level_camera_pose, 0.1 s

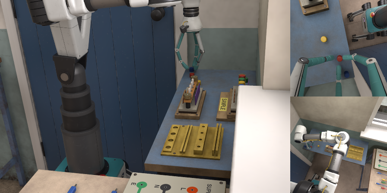R 153 519 1432, 0 100 -1, -54 1 84, 27, tips 0 -20 200, 17 10 200, -17 10 200. Base. Camera 569, -3 41 91, 100 7 0
R538630608500600499446501584027t500500500i500500500m500500500 B500500500

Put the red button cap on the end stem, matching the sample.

R538633610500600499449501586027i500499500
